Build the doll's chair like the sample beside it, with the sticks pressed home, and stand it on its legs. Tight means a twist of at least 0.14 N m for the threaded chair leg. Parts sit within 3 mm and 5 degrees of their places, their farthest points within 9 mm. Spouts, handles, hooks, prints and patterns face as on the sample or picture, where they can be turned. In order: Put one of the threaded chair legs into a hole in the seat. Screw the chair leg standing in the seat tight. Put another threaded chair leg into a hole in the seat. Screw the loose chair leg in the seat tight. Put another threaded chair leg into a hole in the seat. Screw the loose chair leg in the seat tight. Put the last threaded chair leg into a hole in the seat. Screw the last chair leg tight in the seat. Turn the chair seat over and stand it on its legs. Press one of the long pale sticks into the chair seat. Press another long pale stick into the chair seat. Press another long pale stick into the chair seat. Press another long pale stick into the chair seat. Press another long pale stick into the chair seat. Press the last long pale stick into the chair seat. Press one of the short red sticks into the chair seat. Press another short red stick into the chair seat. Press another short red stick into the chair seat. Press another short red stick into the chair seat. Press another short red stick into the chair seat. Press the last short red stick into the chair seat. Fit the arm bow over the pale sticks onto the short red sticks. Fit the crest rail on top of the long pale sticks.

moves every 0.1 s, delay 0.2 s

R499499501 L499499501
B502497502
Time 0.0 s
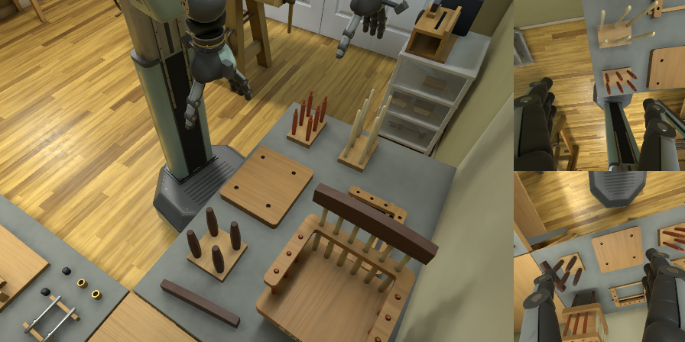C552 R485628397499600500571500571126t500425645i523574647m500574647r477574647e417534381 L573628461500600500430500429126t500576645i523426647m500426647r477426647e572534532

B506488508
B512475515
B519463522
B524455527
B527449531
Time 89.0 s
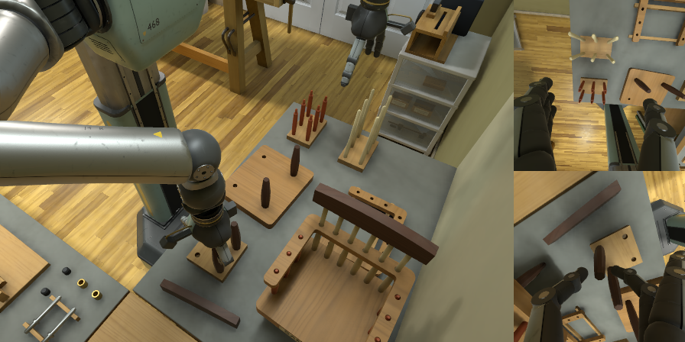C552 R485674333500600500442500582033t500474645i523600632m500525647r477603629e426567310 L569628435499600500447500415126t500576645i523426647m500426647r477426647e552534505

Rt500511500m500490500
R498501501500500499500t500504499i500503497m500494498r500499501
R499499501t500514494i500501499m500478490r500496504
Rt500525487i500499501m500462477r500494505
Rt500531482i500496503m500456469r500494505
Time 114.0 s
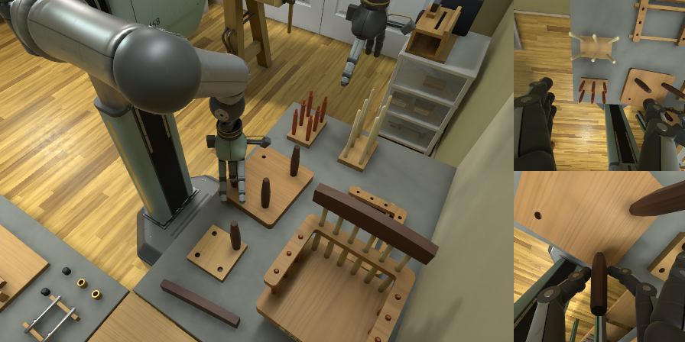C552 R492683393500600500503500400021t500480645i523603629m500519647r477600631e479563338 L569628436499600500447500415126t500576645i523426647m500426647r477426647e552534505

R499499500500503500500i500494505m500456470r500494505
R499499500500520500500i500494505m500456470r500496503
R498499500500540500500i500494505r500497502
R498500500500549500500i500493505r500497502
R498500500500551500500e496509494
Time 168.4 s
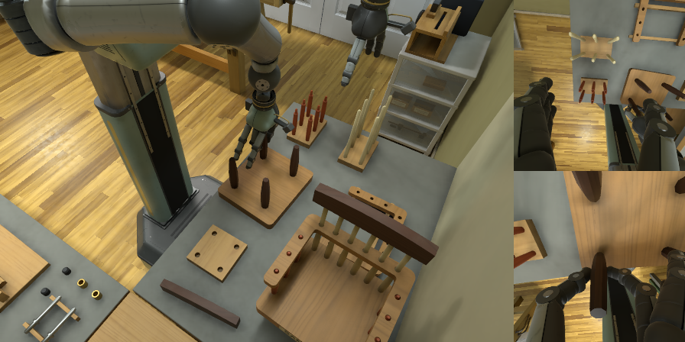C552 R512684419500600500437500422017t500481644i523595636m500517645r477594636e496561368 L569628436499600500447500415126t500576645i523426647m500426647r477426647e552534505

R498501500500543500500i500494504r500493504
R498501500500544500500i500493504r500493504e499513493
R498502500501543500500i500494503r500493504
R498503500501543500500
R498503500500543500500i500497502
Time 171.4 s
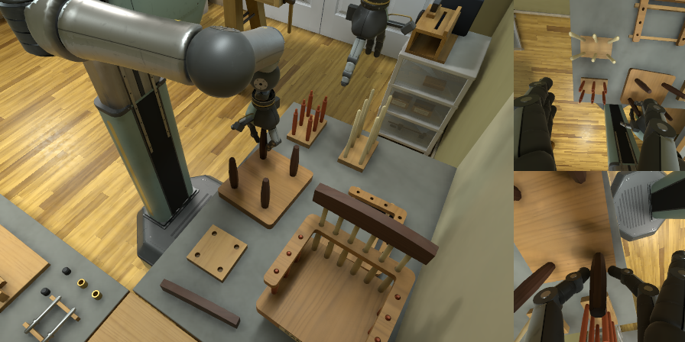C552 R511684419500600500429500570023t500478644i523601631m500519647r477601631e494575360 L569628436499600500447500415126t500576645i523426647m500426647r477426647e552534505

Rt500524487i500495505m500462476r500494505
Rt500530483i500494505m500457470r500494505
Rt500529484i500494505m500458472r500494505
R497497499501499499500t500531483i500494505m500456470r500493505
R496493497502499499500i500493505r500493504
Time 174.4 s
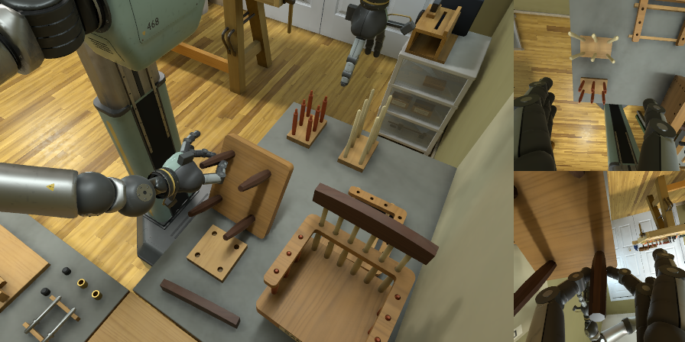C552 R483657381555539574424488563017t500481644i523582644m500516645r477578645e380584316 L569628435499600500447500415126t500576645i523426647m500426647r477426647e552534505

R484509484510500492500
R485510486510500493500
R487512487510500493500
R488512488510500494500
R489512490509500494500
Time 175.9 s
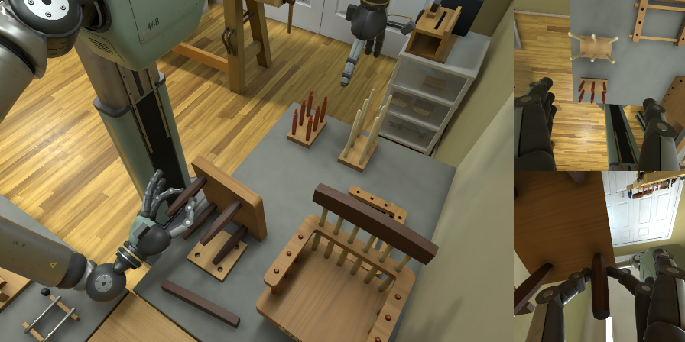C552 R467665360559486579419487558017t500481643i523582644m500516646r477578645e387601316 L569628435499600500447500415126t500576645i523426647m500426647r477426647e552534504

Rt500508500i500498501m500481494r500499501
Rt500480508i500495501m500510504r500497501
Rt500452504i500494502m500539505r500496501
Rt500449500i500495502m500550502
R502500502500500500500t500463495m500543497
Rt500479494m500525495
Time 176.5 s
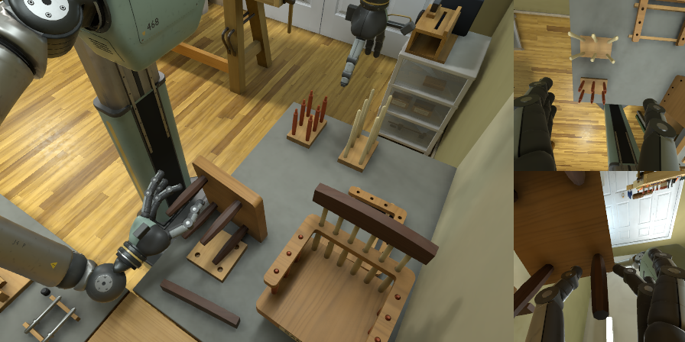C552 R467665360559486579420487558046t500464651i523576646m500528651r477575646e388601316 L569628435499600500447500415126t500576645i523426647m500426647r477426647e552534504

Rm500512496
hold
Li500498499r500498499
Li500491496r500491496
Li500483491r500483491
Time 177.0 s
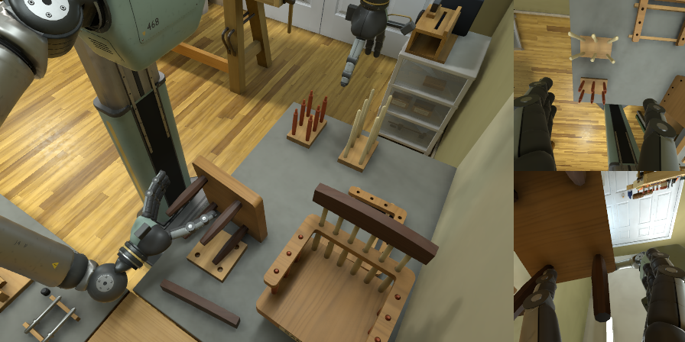C552 R467666360559486579420487558126t500426646i523574647m500573647r477574646e388602316 L569628435499600500447500415126t500576645i523426647m500426647r477426647e552534504

Li500481489r500481489
Li500481487r500481487
Li500486490r500486490
Li500492494r500492494
hold
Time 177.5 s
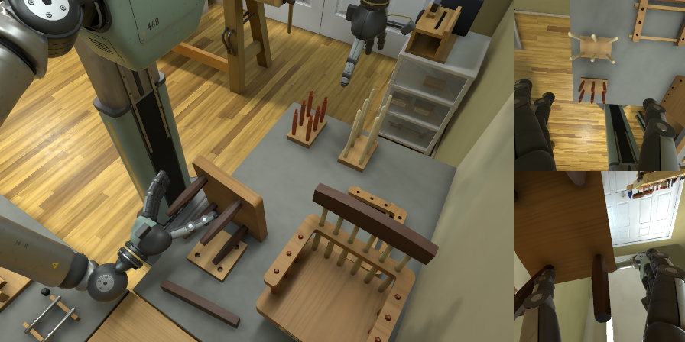C552 R467666360559486579420487558126t500424645i523574647m500574647r477574646e388602316 L569628435499600500447500415126t500576645i523403633m500426647r477403633e552534504

hold
R498494500t500504500i500496500m500497500r500496500 Lt500496500m500504500
R497488499t500507500i500493500m500493500r500494500 Lt500493500m500507500
R497481497500500501500t500509500i500491500m500491500r500494501 Lt500491500m500509500
R497476496499500503500t500504499i500496499m500496499r500494500 Lt500490500m500510500
R499477496498500508500t500505499i500496499m500496499r500492500 Lt500491500m500510500
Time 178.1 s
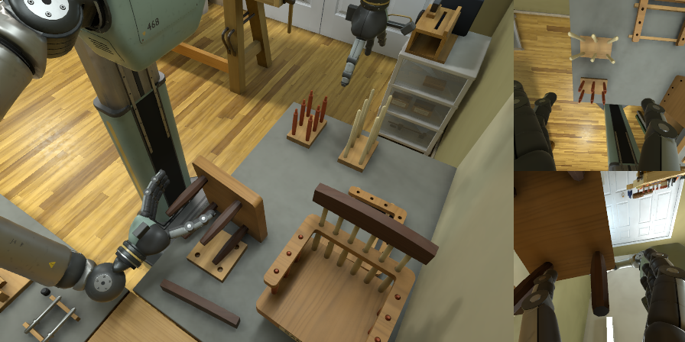C552 R467664360559486579420487558126t500427645i523571647m500571647r477571646e386600316 L569628435499600500447500415126t500573645i523397629m500429647r477397629e552534504

R502480498498500514500t500507500i500494500m500494500r500490500 Lt500492500m500510500
R506486501497500519500t500509500i500491500m500491500r500490500 Lt500494500m500511500
R508491503496500523500t500509500i500490500m500489500r500490500 Lt500494500m500511500
R509494503495501525500t500508500i500489500m500489500r500489500 Lt500493499m500511500
R509494503495503526500t500507500i500489500m500489500r500489500 Lt500493499m500511500
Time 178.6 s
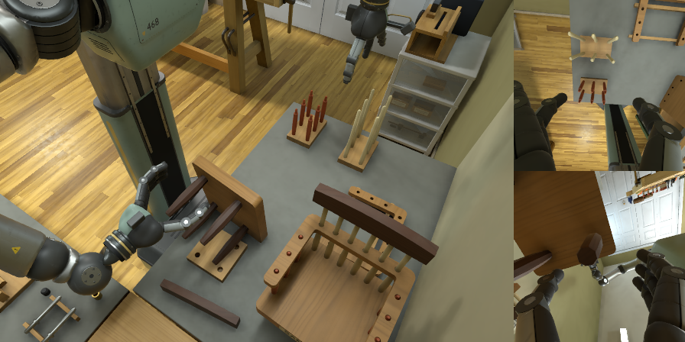C552 R468653358561500579424473559103t500438645i523559647m500559647r477557647e374585319 L569628435499600500447500415095t500559646i523397629m500446647r477397629e552534504

R509494503495504526500t500506500i500489500m500489500r500489500 Lt500492499m500511500
R509493504495505526500t500507500i500489500m500489500r500490500 Lt500492500m500512500
R510493504495506525500t500508500i500495500m500495500r500495500 Lt500491500m500512500
R510494504495507524500t500510500i500495500m500495500r500496500 Lt500491500m500512500
R511494504495509523500t500510500i500496500 Lt500491500m500512500
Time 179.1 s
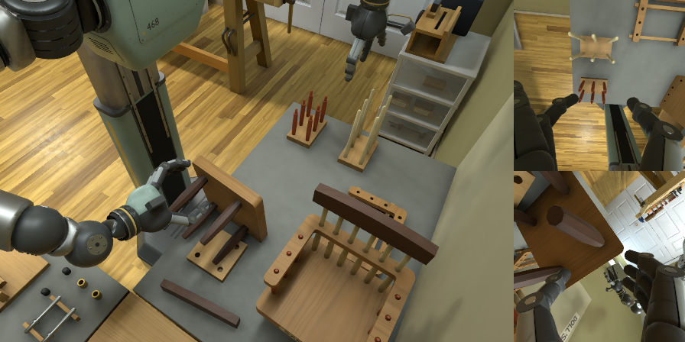C552 R473651359557536574448447567076t500448645i523543647m500542646r477541647e366579323 L569628435499600500447500415069t500550645i523397629m500463647r477397629e552534504

R511493505494510523500t500501500i500498500m500498500r500498500 Lt500491500m500507500
R510493505493511522500t500512498i500491499m500491499r500491499 Lt500490500m500506500
R511493505493512521500t500502500i500499500m500499500r500499500 Lt500489500m500505500
R511494505493512521500t500501500 Lt500488500
R511494506492513520500t500500501r500504500 Lt500488500
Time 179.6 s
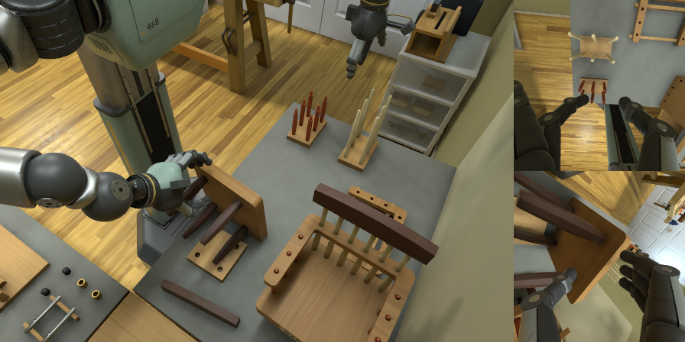C552 R478649360546567558486441579060t500458645i523536646m500536646r477536647e372579320 L569628435499600500447500415042t500537645i523397629m500477647r477397629e552534504

R511494506491515519500t500501500r500502500 Lt500496499m500506498
R511494506491515519500 Lt500488496i500503502m500520492r500503502
R511494506491516518500 Lt500497500i500500499m500499500r500500499
R511495506490516517500 Lt500498500i500499499m500498501r500499499
R510495506489516515500e565481496 Lt500500501m500489503
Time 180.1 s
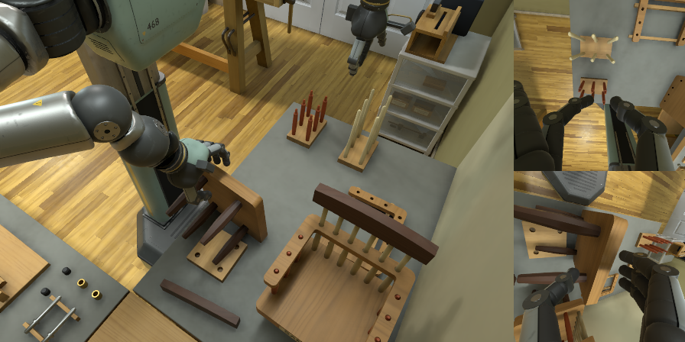C552 R484647362528589536528457586058t500461645i523537647m500537646r477537647e395578311 L569628435500600500447500415018t500524644i523398630m500488644r477398630e552534504

R509495505489515513500e559472501
R506496504491512510500e546474504 Lt500499501m500496501
R503498503495508506500e530484506
R501499502498503503500
hold
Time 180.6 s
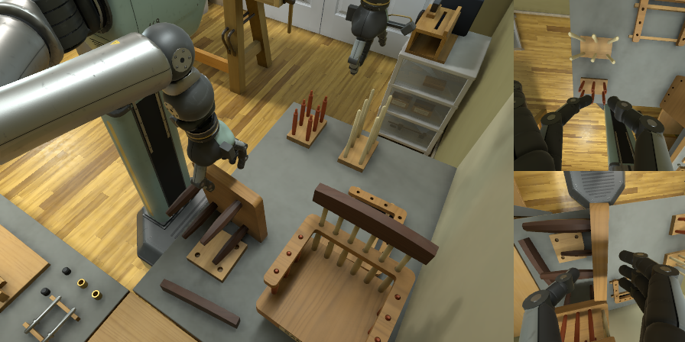C552 R489645363510599512559484579058t500461645i523537647m500537646r477537647e425568310 L569628435499600500447500415021t500521645i523397629m500482646r477397629e552534505

R498499500500500500500
hold
hold
hold
R500500502
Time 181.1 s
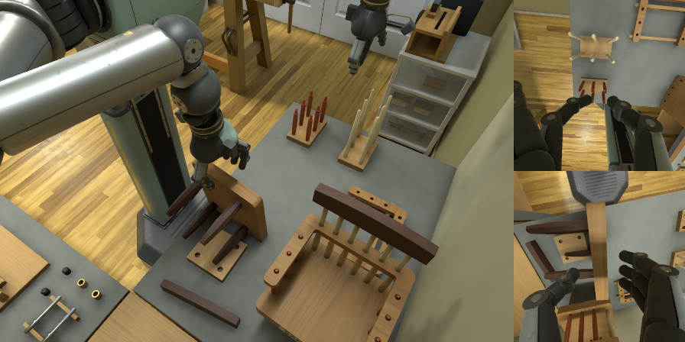C552 R489644363508599509562488577058t500461645i523537647m500537646r477537647e429566310 L569628435499600500447500415021t500521645i523397629m500481646r477397629e552534505

R500500503 L498499501
hold
hold
hold
R499502500
R499505500e501498501
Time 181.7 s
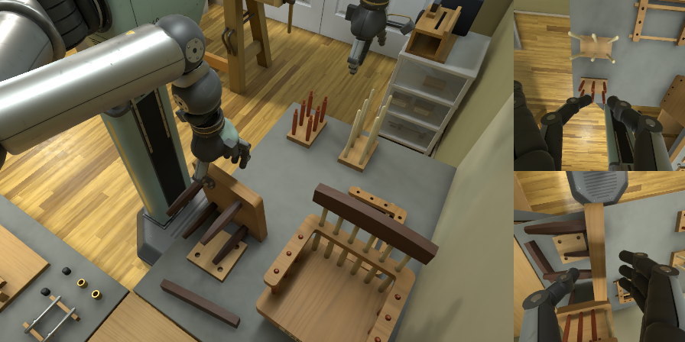C552 R489645364508599510562488578058t500461645i523537647m500537646r477537647e429566311 L569628435499600500447500415021t500521645i523397629m500481646r477397629e552534505

R500510501501500500500e500493501
R501514501e502495501
R501519502e506499501
R501523503500501500500e509505501
R501526503
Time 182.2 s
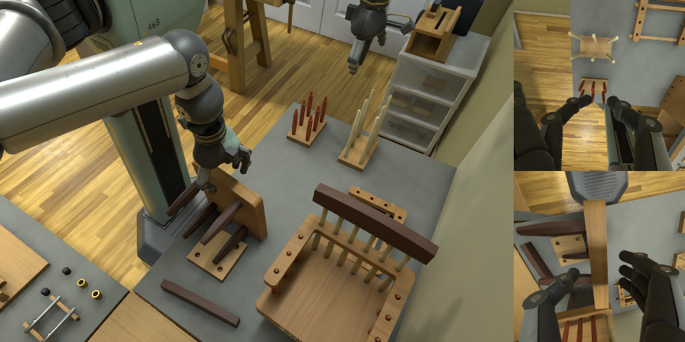C552 R490650364508599511562487577058t500461645i523537647m500537646r477537647e429564311 L569628435499600500447500415021t500521645i523397629m500481646r477397629e552534505

R501526504
R501525504 L499499501
R500523503500500500500t500502500i500498500m500498500r500498500
R500516503t500505500i500495500m500495500r500495500
R500510502
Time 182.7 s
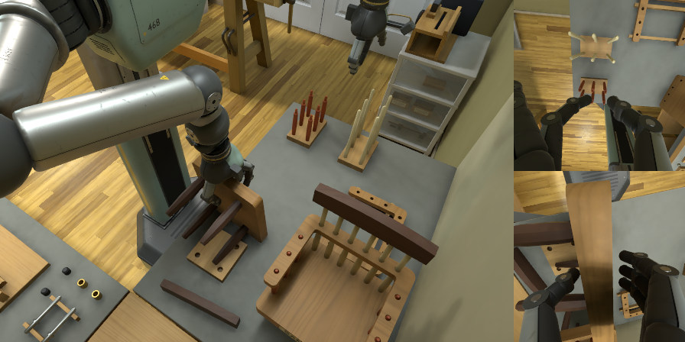C552 R491664365507599511563487577057t500461645i523537647m500537646r477537647e434570311 L569628435499600500447500415021t500521645i523397629m500481646r477397629e552534505

Rt500505500i500495500m500495500r500495500
Rt500504499i500498500m500498500r500498500
Rt500513497i500493499m500494499r500493499
Rt500502500i500497500m500498500r500497500
Rt500503501i500495500m500495500r500495500
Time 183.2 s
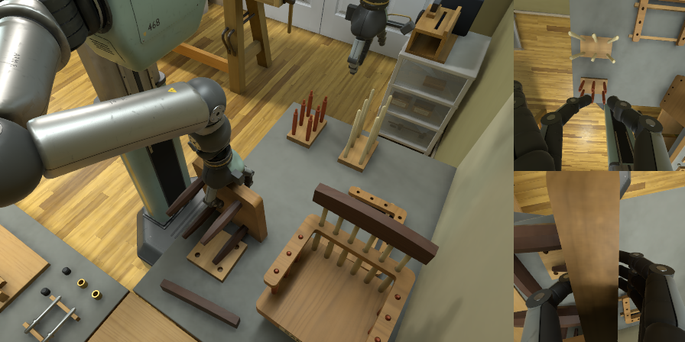C552 R491668366507599511563487577047t500467645i523531647m500531647r477531647e436573311 L569628435499600500447500415021t500521645i523397629m500481646r477397629e552534505

Rt500503501i500496500r500496500
Ri500495500m500496500r500495500
Rt500505500i500495500m500496500r500495500
Rt500505500i500496500m500496500r500496500
Rt500505500i500495500m500496500r500496500
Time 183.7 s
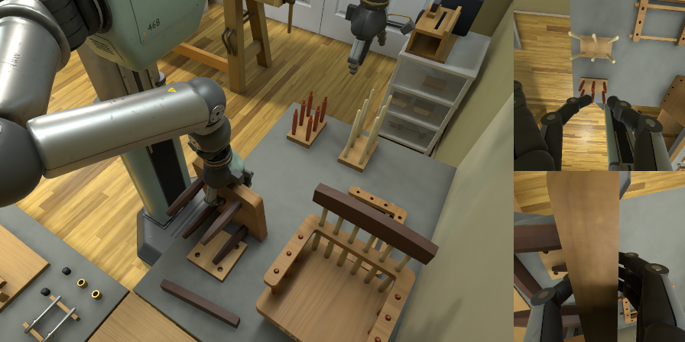C552 R491668366507599511563487577033t500474645i523524646m500525646r477524646e436573311 L569628435499600500447500415021t500521645i523397629m500481646r477397629e552534505

Rt500505500i500496500m500496500r500496500
Rt500499500i500496500m500496500r500496500
Rt500499500i500501500m500496500r500500501
R499500501i500501500m500496500r500501500
Rm500499500
Rt500514495i500493498m500495498r500492497
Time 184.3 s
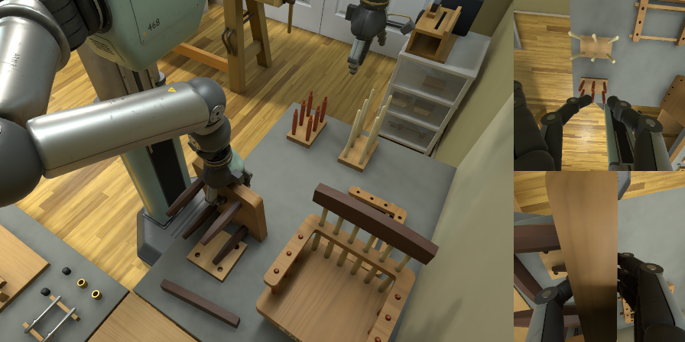C552 R491668366508599511563487577024t500477645i523520647m500519646r477519647e436573311 L569628435499600500447500415021t500521645i523397629m500481646r477397629e552534505

Rt500526489i500486495m500488496r500485495
Rt500533482i500482493m500483493r500482493
Rt500531483m500483493
Ri500482493m500482493r500482493
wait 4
R499498500
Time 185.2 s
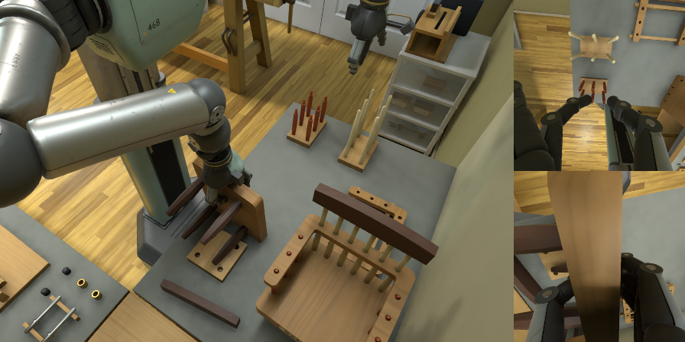C552 R491669366508599511563487577019t500480644i523518646m500518646r477518646e435573311 L569628435499600500447500415021t500521645i523397629m500481646r477397629e552534505

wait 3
R500492500502500499500
R500486500504499497500
R500479501507499494500
R501474502509499492500
R504478505512499491500
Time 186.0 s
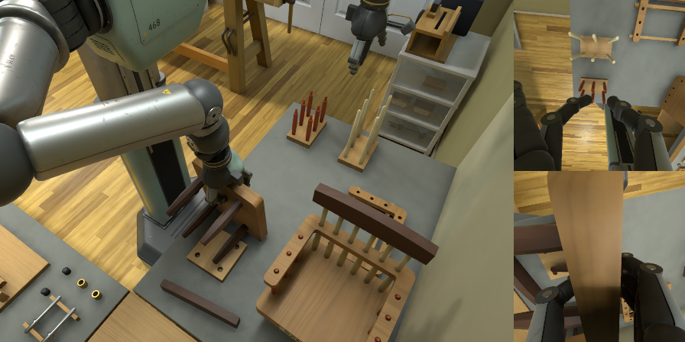C552 R491666366509599514562483577020t500480644i523518646m500518646r477518646e432573310 L569628435499600500447500415021t500521645i523397629m500481646r477397629e552534505

R507486507514499490500e468504499
R509493509514499490500
R511496509514499490500
R510497510514499489500
R510496510515499489500
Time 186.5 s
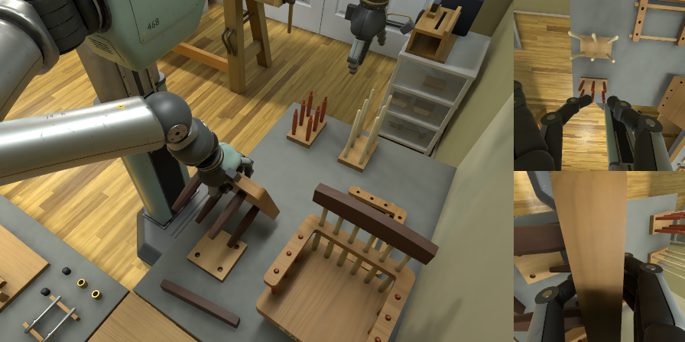C552 R495658369525590536555456571019t500480644i523518646m500518646r477517646e414575309 L569628435499600500447500415021t500521645i523397629m500481646r477397629e552534505

R509495511515499489500
R510496511515499489500
R510496511515500489500
R511497511515500488500
R510499511515499488500
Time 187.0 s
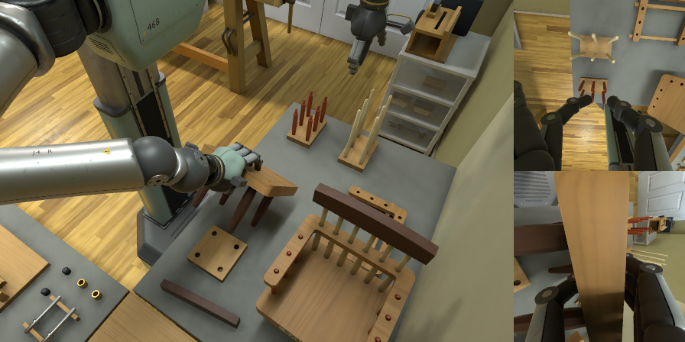C552 R501657375539570560543429556019t500480644i523518646m500518646r477517646e405582309 L569628435499600500447500415021t500521645i523397629m500481646r477397629e552534505

R510501511515499489500
R511503512515499489500
R511504513515499488500t500530485m500482492
R510505512515499488500e516521502
R509506510515499489500
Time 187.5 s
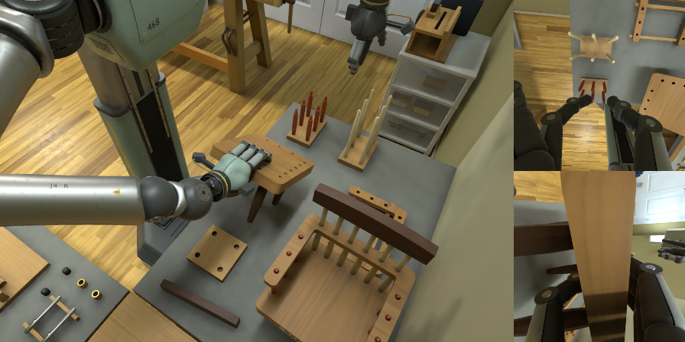C552 R508658381550542576526409533019t500480643i523518646m500518646r477517646e405590310 L569628435499600500447500415021t500521645i523397629m500481646r477397629e552534505

R508509509515499488500
R506511508515500488500
R505513507514500489500
R504513506512500491500
R502513505509500493500
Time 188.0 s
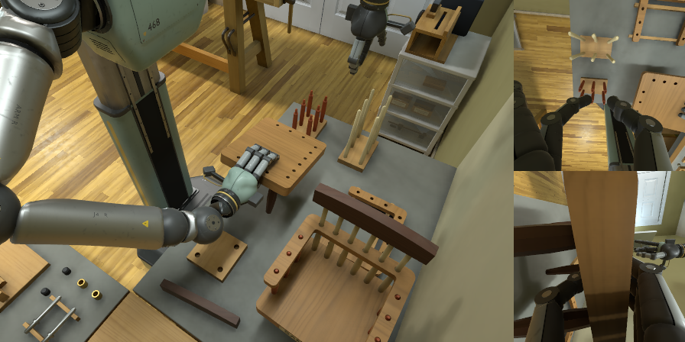C552 R513663386553509584506400507019t500480643i523518646m500518646r477517646e413605313 L569628435499600500447500415021t500521645i523397629m500481646r477397629e552534505

R500512503505500496500
R499510501
R498508499500500500500
R497507497498500500500
R496505496498500501500
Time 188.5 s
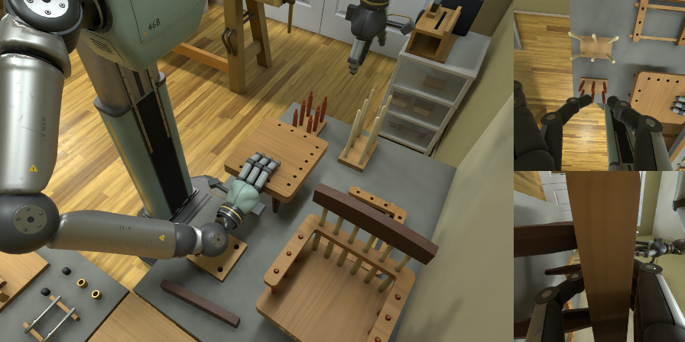C552 R514671388553493585497400494019t500480643i523518646m500518646r477517646e418617318 L569628435499600500447500415021t500521645i523397629m500481646r477397629e552534505

R496505495497500502500
R496505496497500502500
R496505497498500502500
R496506497498501502500
R496506497
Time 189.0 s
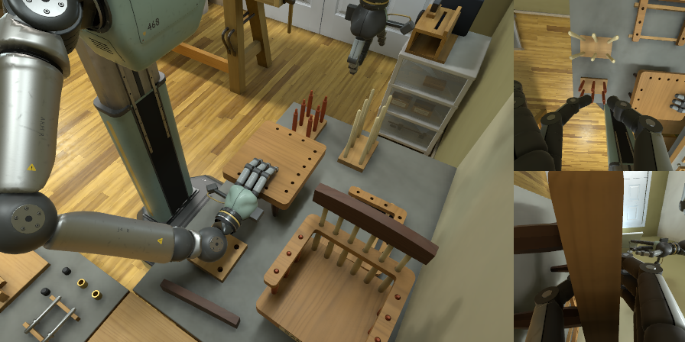C552 R513673385553497585498400498019t500480644i523518646m500517646r477517646e418616317 L569628436499600500447500415021t500521645i523397629m500481646r477397629e552534505

Rt500529486i500481493m500481492r500481493 L499499500
hold
hold
L501504497500494500500
L502511493500486500500
L504521487500476500500
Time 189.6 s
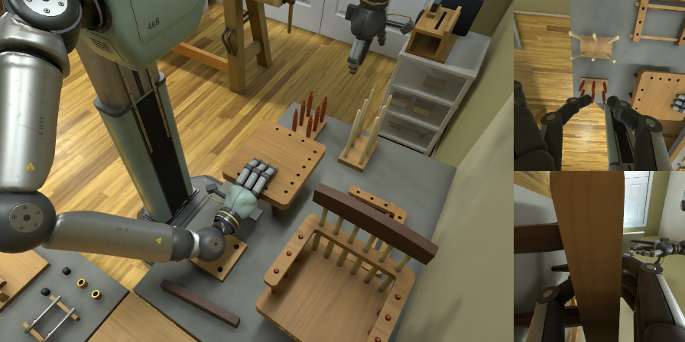C552 R513674385553498585499400499019t500481644i523518646m500518646r477518646e417616317 L569628436499600500447500415021t500521645i523397629m500481646r477397629e552534505

L507528482500468499500
L508531480500464499500
L507530481500465499500
L505523487500473499500
L502514492499483499500
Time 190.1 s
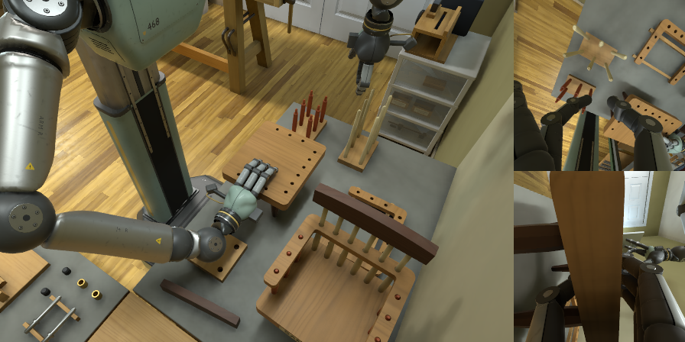C552 R513674385553498585499400499019t500481644i523519646m500518646r477518646e417616317 L572640428500600500493500400021t500521645i523397629m500481646r477397629e557543496

L500506497499491500500
L500501500e499499496
hold
L499499500
hold
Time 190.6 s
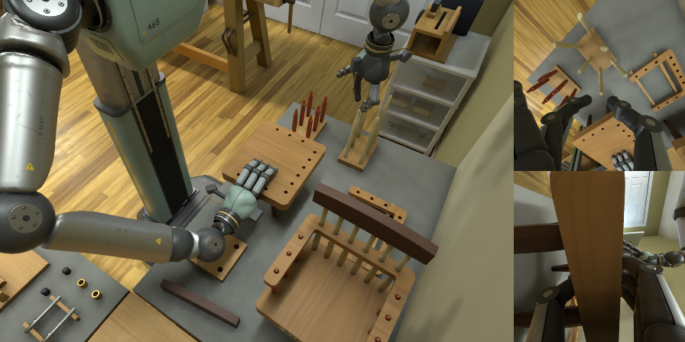C552 R513674385553498585499400499019t500481644i523519646m500518646r477518646e417616317 L574648424500600500523500403021t500521645i523397629m500481646r477397629e559548491

hold
L500504500
L500509500
L499516500
L499522500
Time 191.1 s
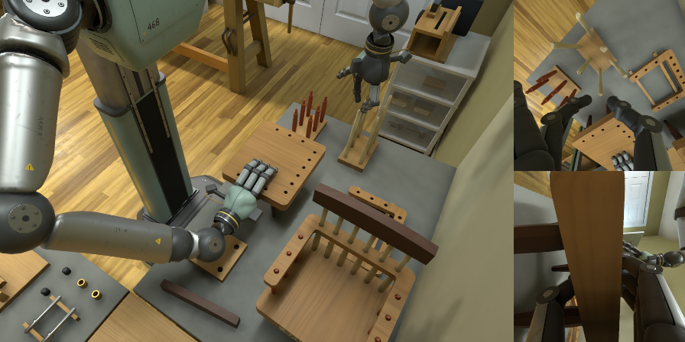C552 R513674385553498585499400499019t500481644i523519646m500518646r477518646e417616317 L574649424500600500522500403021t500521645i523397629m500481646r477397629e559548490

L500525500
L500525500500501499500t500498500m500501500
Rt500528487i500480492m500480492r500480492 L500519500t500494500m500505500
L500511500
Lt500494500m500505500
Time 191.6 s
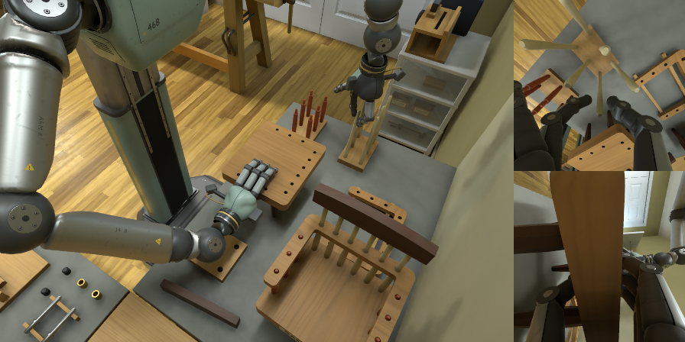C552 R513674385553498585499400499019t500481644i523519646m500518646r477518646e417616317 L574662423500600500521500402020t500520645i523397629m500482646r477397629e561555488

L499501501t500494500m500505500
Lt500494500m500505500
Lt500494500m500505500
L500498500t500497498m500504498
L500496500t500492496i500504504m500513494r500504504
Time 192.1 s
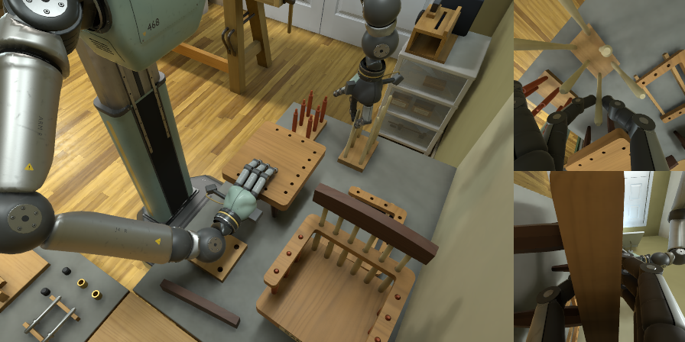C552 R513674385553498585499400499019t500481644i523519646m500518646r477518646e417616317 L574664423500600500521500402006t500512645i523397629m500488647r477397629e561557487

L499491500t500487493i500506505m500521489r500506505
L499482501t500486493i500506505m500522489r500506505
L500473501i500506505r500506505
L499463501i500506505r500506505
L499457500i500507505r500507505
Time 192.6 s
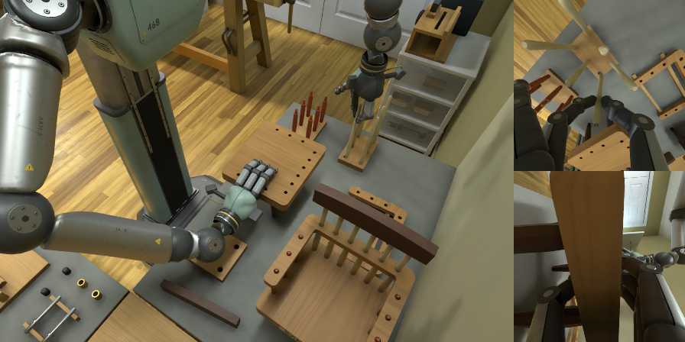C552 R513674385553498585499400499019t500481644i523519646m500518646r477518646e417616317 L574660423501600500521500402003t500510644i523402633m500490646r477402633e561555488

L499453500e491474503
L498453499500499501500e490474501
L494457494500497501500i500504502r500504502e490478496
L487465487501495500500i500505503m500522489r500505503e488478488
L477477475501490500500e487481476
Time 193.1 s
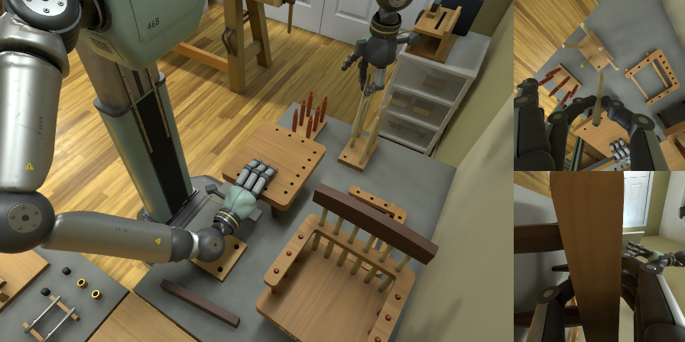C552 R513674385553498585499400499020t500481644i523519646m500518646r477518646e417615317 L574637423500600500522500402003t500510644i523411639m500490646r477411640e557542492

L467487465501486501500i500505503r500505503e489490466
L460495458501483501500e489496459
L457498454501482501500e484494454
L456499453500481500500e482497453
L457499454500481500500
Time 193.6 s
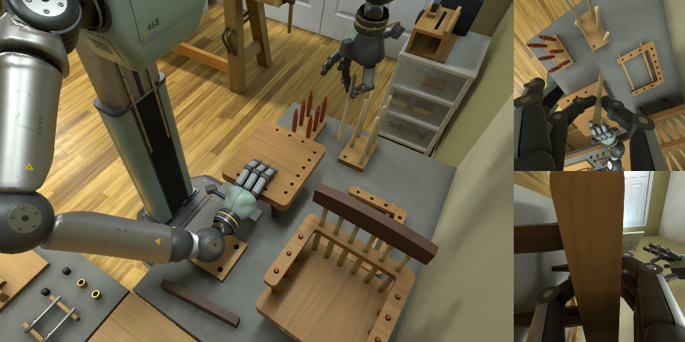C552 R513674385553498585499400499019t500481644i523519646m500518646r477518646e417616317 L558626405499600502545502411003t500510644i523417644m500490646r477417644e550534478

L457499454500481501500e477502454
L457499454500481501500e472501454
L459499457500482501500e473506457
L463499461500484501500
L473499472500488500500
